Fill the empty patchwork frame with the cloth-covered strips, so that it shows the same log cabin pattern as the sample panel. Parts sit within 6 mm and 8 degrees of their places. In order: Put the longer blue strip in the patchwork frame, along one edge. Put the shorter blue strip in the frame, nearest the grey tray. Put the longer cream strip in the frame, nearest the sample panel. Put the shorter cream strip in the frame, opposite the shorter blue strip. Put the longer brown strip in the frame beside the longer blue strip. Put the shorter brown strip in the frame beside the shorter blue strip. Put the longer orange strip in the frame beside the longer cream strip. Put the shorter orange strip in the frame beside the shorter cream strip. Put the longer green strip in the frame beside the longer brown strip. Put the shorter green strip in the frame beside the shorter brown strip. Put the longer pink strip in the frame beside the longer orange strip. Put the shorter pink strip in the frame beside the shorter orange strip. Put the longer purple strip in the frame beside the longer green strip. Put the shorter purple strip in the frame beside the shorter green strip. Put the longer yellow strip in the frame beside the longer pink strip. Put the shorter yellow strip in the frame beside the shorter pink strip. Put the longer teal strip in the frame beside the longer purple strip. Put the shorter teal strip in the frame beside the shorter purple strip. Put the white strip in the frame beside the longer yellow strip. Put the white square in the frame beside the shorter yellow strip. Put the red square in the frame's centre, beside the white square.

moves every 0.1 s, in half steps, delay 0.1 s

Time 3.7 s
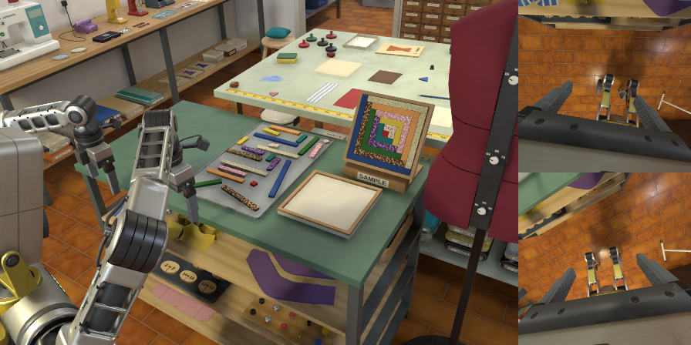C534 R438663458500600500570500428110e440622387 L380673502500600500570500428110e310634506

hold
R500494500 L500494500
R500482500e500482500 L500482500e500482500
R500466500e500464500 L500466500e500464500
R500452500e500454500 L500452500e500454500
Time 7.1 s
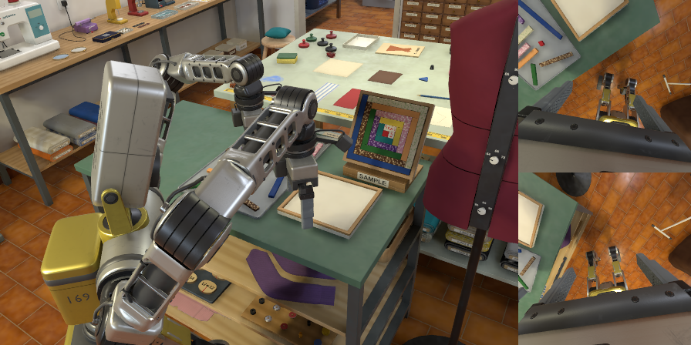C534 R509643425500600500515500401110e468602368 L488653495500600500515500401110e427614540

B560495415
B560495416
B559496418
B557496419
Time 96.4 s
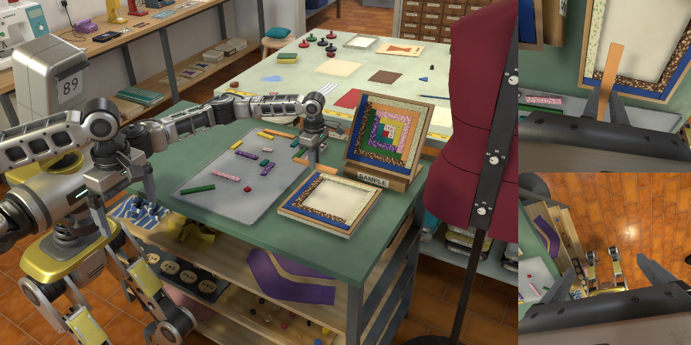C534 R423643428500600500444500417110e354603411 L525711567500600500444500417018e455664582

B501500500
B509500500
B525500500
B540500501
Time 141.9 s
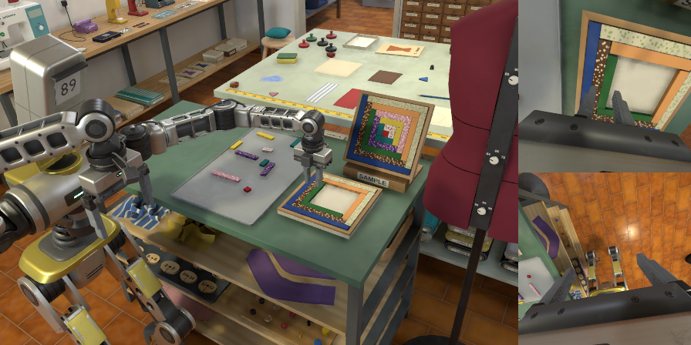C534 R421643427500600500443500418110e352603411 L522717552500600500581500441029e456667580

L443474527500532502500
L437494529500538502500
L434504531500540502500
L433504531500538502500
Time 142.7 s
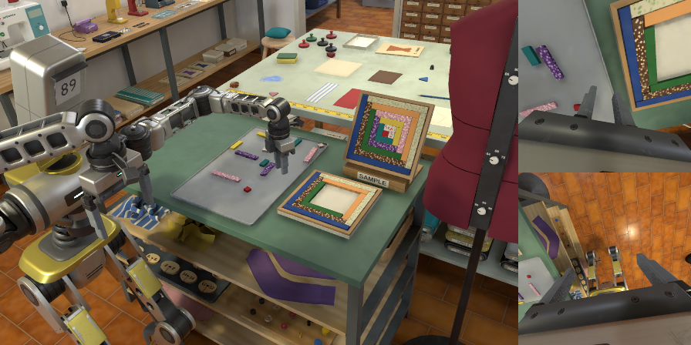C534 R421643427500600500443500418110e352603411 L496712564501600500541500409029e435663601

L434504531500538502500e438498531
L433504531500538502500
L433502531500540500500
L434502531500540500500
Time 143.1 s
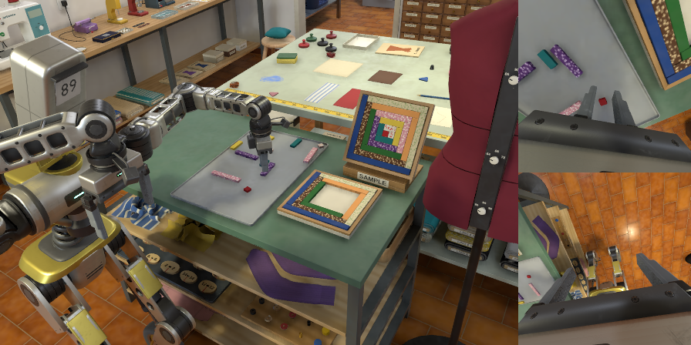C534 R421643427500600500443500418110e352603411 L482713571500600500513500401029e421662608

L434502531500538502500
L434502531500538502500e429502515
L433502531500538500500e425506511
L433502529500540500500
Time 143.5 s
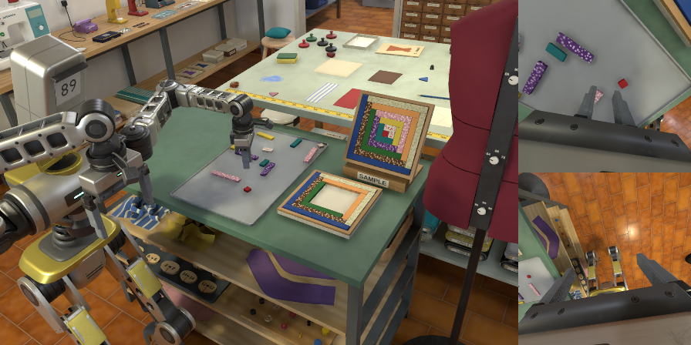C534 R421643427500600500443500418110e352603411 L468713577500600500484500401029e405661612

L433504529500540502500
L437504529500538502500
L447502526500532500500
L459500520500524500500e450506494
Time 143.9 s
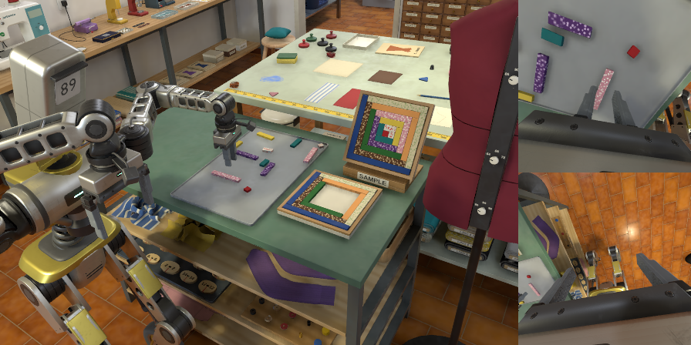C534 R421643427500600500443500418110e352603411 L454714583500600500457500410029e388661613

L477500511
L494502504500504502500
L500500500
hold
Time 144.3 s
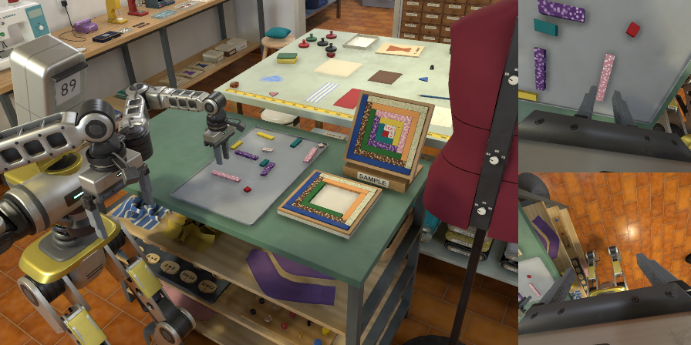C534 R421643427500600500443500418110e352603411 L448714586500600500447500415029e381662612

L500500500
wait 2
L502536500
L502570500
L500574500e502514502
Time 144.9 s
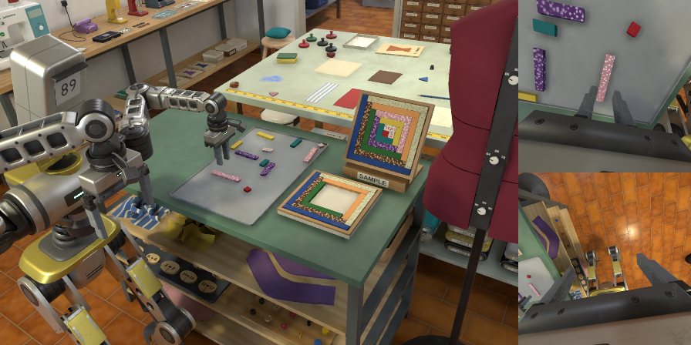C534 R421643427500600500443500418110e352603411 L448717586500600500447500415029e382662612

L500558500
L500534498
L500516500
hold
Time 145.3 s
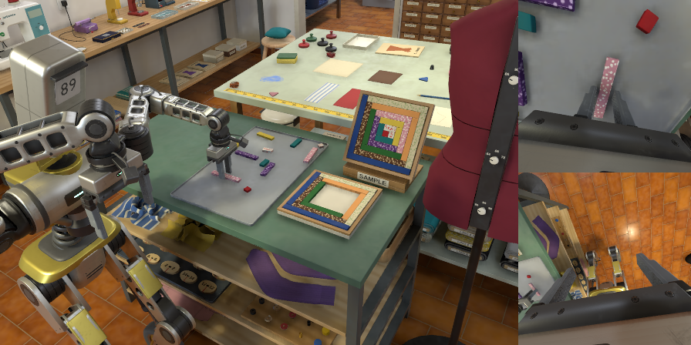C534 R421643427500600500443500418110e352603411 L448729586500600500447499415029e383664613

hold
L500500500500498500471
hold
hold
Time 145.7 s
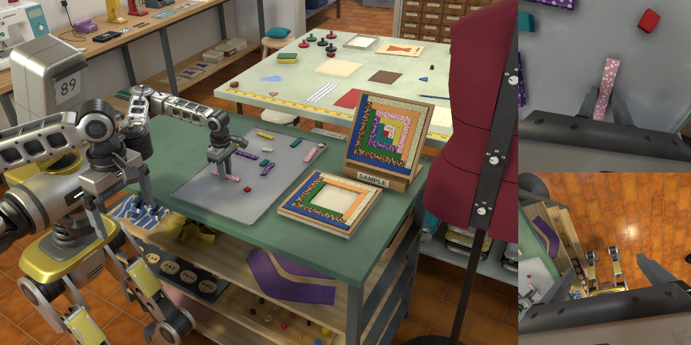C534 R421643427500600500443500418110e352603411 L449730586500600500447500415019e383664613

hold
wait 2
L500484500
L502466498
L512452495
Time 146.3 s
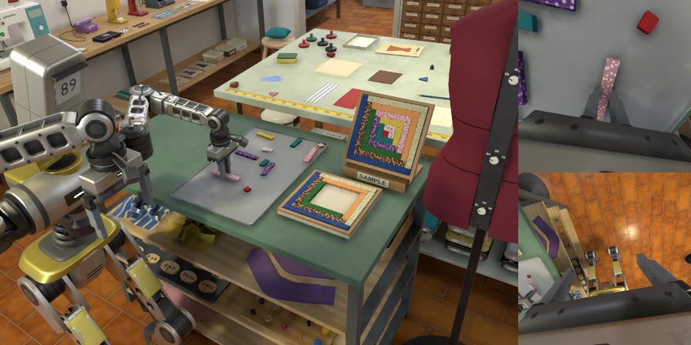C534 R421643427500600500443500418110e352603411 L449728586500600500448500415018e383663612

L529446489500502500500
L551444482e554500506
L569448475e580502504
L588466468e600500499
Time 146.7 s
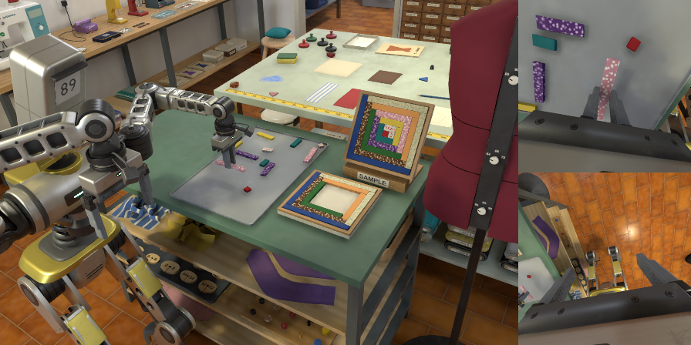C534 R421643427500600500443500418110e352603411 L456716583500600500447500415018e389662613

L600486465e613498489
L604496461500502498500e611504481
L604498461
L604496463
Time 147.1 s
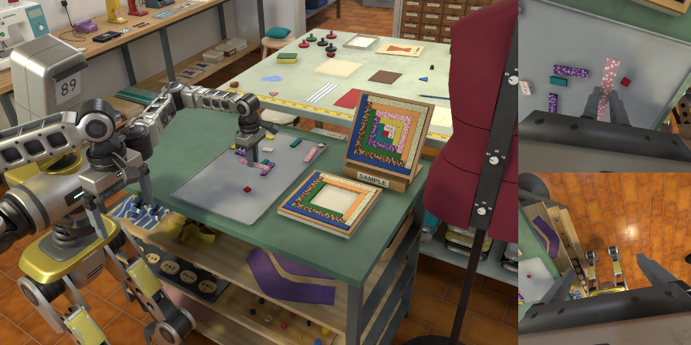C534 R421643427500600500443500418110e352603411 L477713575500600499446499416018e412662611

L604498463
L604498463500502498500
L604498463
L604496463
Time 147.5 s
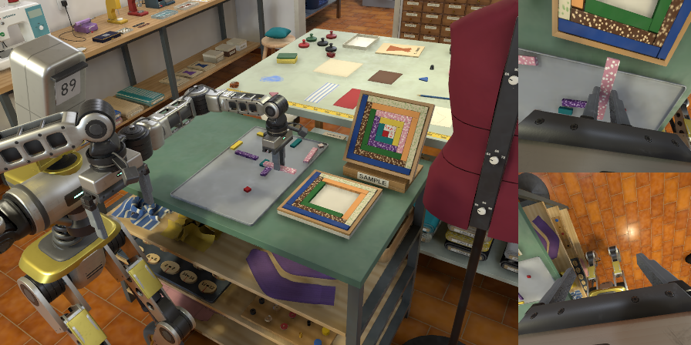C534 R421643427500600500443500418110e352603411 L499712567499600499446499416018e433663602

L606496463502502498500
L606496465
L602498465
Re498500500 L585498472e560490407
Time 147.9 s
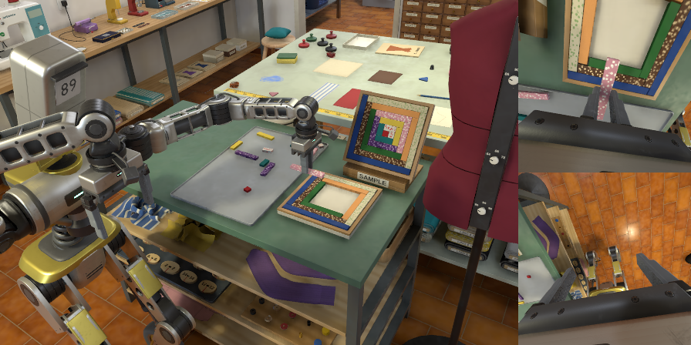C534 R421643427500600500443500418110e352603411 L521711559499600499445499417018e452665585

L565498479
L536496492
hold
L504500504
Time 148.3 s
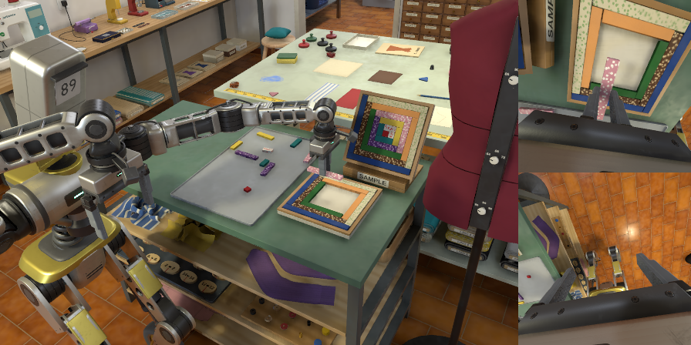C534 R421643427500600500443500418110e352603411 L532711555500600500445500417018e462663569

hold
hold
B501500500
B509500500
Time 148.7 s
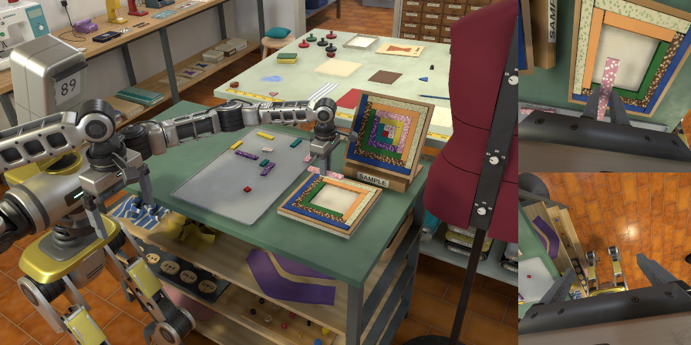C534 R421643427500600500443500418110e352603411 L533711555500600500445500417018e462663568

B522500500
B533500500
L502502498 B532500500
B519500500
